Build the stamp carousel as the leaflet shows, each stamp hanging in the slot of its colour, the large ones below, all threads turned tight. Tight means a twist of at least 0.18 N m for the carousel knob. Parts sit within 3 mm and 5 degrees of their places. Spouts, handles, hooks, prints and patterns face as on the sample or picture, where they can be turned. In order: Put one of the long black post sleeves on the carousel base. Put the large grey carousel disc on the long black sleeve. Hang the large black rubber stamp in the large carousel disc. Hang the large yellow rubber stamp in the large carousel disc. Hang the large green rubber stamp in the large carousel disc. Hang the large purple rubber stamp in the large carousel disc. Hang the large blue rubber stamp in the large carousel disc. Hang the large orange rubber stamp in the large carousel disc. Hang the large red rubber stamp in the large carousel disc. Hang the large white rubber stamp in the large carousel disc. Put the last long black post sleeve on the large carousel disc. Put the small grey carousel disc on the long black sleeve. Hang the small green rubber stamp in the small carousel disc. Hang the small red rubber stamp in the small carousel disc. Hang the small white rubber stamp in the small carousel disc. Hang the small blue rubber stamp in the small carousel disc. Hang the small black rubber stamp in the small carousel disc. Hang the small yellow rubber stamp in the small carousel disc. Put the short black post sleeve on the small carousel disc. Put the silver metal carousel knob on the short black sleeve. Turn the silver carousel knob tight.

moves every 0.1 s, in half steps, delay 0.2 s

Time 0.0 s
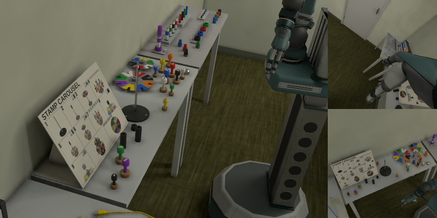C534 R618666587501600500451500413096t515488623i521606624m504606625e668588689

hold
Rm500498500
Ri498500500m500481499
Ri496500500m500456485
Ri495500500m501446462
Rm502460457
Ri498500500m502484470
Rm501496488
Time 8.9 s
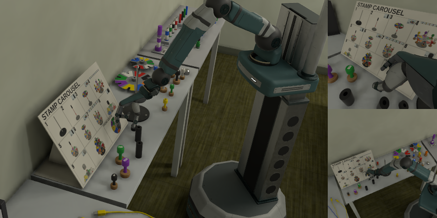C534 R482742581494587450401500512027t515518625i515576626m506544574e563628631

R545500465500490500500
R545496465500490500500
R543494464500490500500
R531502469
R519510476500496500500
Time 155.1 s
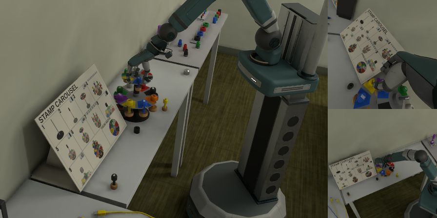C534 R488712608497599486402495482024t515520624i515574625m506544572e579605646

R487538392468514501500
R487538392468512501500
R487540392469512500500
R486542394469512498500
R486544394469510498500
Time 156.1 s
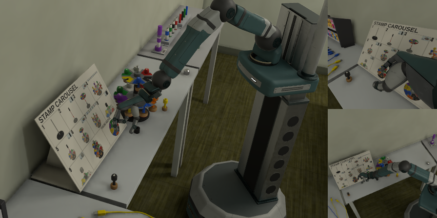C534 R480733552493579440400496506024t515520624i515574625m506543574e565636619

R488548403482502497500
R490544424488500499500
R494534448494498500500
R496518476
R498506493
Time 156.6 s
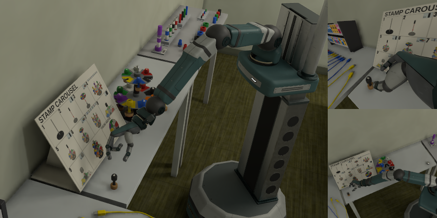C534 R478744528495570429400500507024t515520624i515574625m506543574e564658610

hold
hold
hold
R499510489t500504500i500496500
R500520479500498500500
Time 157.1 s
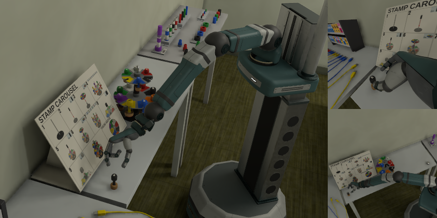C534 R477746526495569428400500507024t515520624i515574625m506543574e564660610

R499526473t500504500i500496500
R499526475500498500500t500504500i500496500
R498522477500498500500i500496500
R499518481500498500500t500503500i500496500
R499510489t500503500i500495500
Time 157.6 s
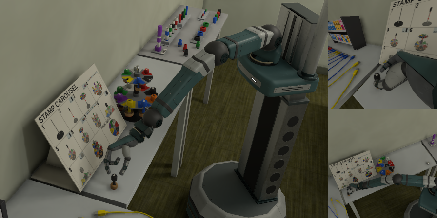C534 R477752520497570428400500504015t515526624i516568625m506543574e564672608

Rt500504500i500495500
Rt500504500i500495500
Rt500504500i500495500
R499496502t500501499i500498499
R503482511t501505499i501494498m500500498
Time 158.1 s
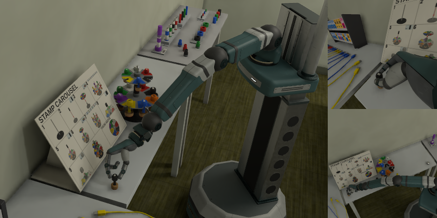C534 R477753518497569428400500504009t515529624i515563626m506543574e565675608

R507466527500502500500t501509498i502491497m500500497
R515456556500504500500t500510497i501491497m500500497
R525454582500506500500t500511497i501490497m500500497
R531456596500508500500t501510497m500500497
R532462599500508500500m500500497
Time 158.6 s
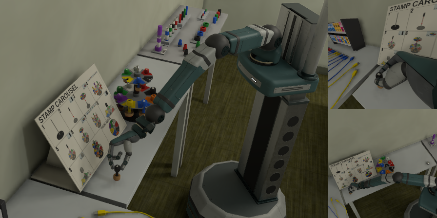C534 R480745529495569428400500507007t515530624i515561625m506543571e564655611

R532466600501510498500m500500497
R532464600501510498500
R529462602502510499500m500500497
R530462600502510501500
R530462600500510500500m500500497
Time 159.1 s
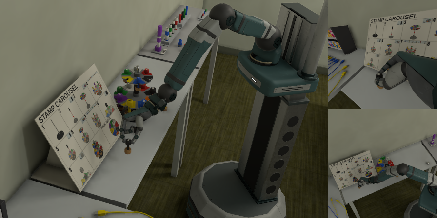C534 R488735555489569429401500516007t515530624i515562625m507544567e567631621

R531460598501512498500
R531458598501512498500
R531458598500512500500m500501499
R531458598500512500500
R531458598501514498500
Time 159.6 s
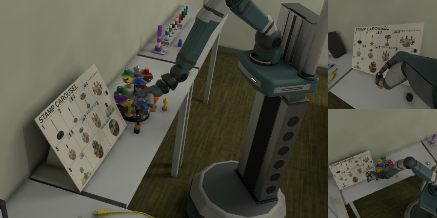C534 R496724581481569430403500526007t515530624i515562625m507544564e573614634

R531458598501514498500
R530460600500516500500
R529466602500516500500
R529472604500518500500
R526480605501520498500
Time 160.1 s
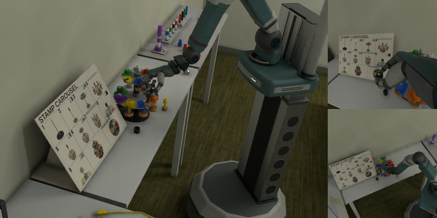C534 R504714607472569433408500539008t515530624i515562625m507545563e583601647

R523488602501520498500
R517496586502516501500
R510500561502512501500
R503502534500508500500
hold
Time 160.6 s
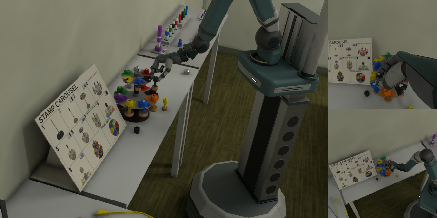C534 R509711629462569439415500552008t515530624i515562625m507545563e589596656

hold
hold
R488500507502502499500
R474500511
R468500512501504498500
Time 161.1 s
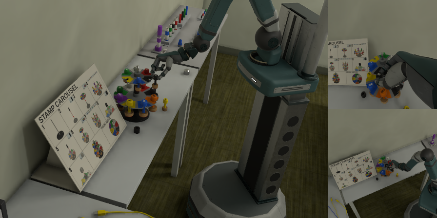C534 R508711631461570439416500554008t515530624i515562625m507545563e589596656

R471502513500504500500
R480502513500504500500
R489502516500504500500
R496502522500506500500
R500502529500506500500
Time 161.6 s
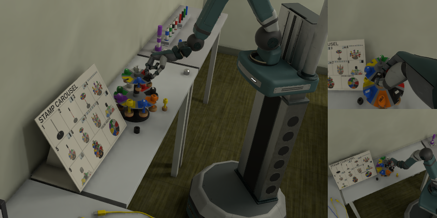C534 R502712634460570441417500556008t515530624i515562625m507545563e586598657

R502500530500506500500
R500500529500506500500
R498504520500504500500
R497508512
R498508506
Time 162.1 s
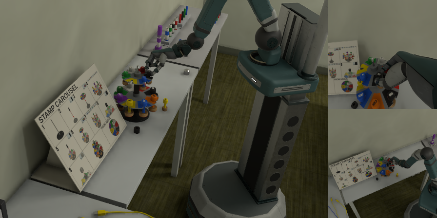C534 R502712641457570443420500561008t515530624i515562625m507545563e586598659

R499504504500500500500
hold
R500500500500500500500
Rt500507498i501492498
R500498500t500502499i500497499
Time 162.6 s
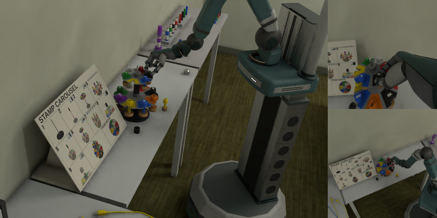C534 R502713642457570443421500561008t515530624i515562625m507545563e585598659

Rt500499500i500501500
R500498500t500497500i500503500
R500496500t500496500i500505500
R501494502t500490500i500511500m500500502
R506490508500502500500t500493500m500499507
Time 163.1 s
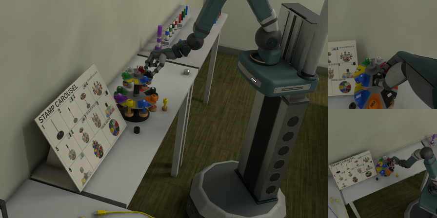C534 R502713641457570443421500561013t515527624i515565625m507545563e585598660

R513482514i500506500m500499509
R519474520502504501500
R523480523507500498500m499500504
R525492522514496496500
R521506514521488491500
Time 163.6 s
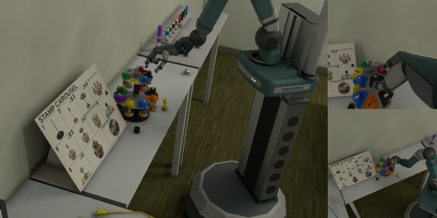C534 R505708645456571445422499562024t515520624i515574625m506543573e592595661

R519516507526482489500m500500501
R513516504528480489500
R510512503528478489500
R508510502526478489500
R508508502526476489500
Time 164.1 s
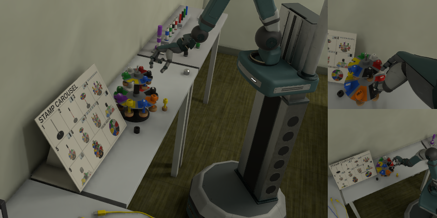C534 R510712648470585457413494549024t515520624i515574625m506543574e595593662

R508508502526476489500
R508512500526476489500
R511520499524474490500
R516532500524474490500
R526556503524474490500
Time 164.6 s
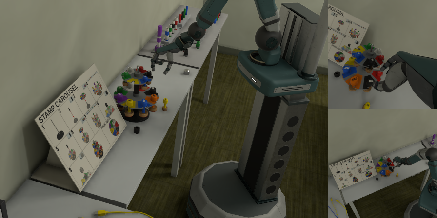C534 R513715649487596474404494527024t515520624i515574625m506543574e595593662

R534576505522476489500
R534590503517480490500
R532592503512484493500
R522576502509490496500
R512554501505494497500
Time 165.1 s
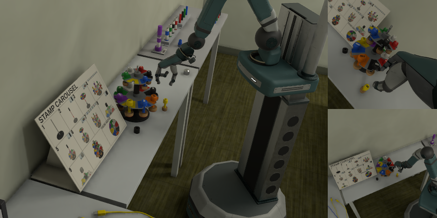C534 R522735651498599489400499506024t515520624i515574625m506543574e581600660

R504528499
R502510499500500500500
R500500500
hold
hold
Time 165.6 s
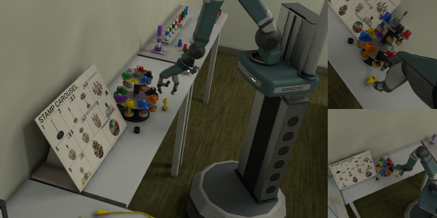C534 R523742651500600491400500504024t515520624i515574625m506543574e575605660

hold
R501514498t500504500i500495500
R501530498
R499538498i500495500
R499536498500498500500t500503501i500495500
R501532496i500495500
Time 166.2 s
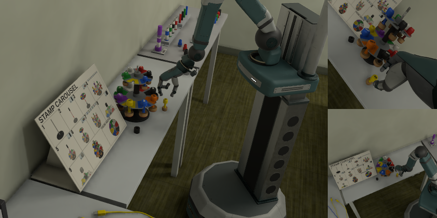C534 R523747650500600491400500504018t515523624i516570625m506543574e571609659

R501526498t500504500i500495500
R501516498t500505500i500495500
R500506500t500505500i500495500
Rt500505500i500495500
Rt500501499i500498499
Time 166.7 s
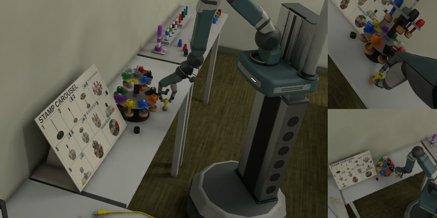C534 R523753650500600491400500503009t515529625i516563626m506543574e566614659

R500496500t500505498i500494498m500500499
R501480498t501509497i501491497m500500497
R499456496t501511497i502490497
R499430487500496500500m500500497
R500410479500494500500m500500497
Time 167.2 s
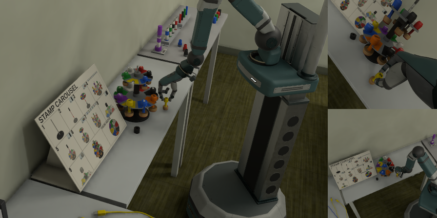C534 R523748650500600491400500503008t515530624i516561625m506544572e570610659

R497404466500490500500m500500497
R492406454500488500500m500500497
R485414444500486500500
R477422435500486500500m500500497
R464436430500486500500
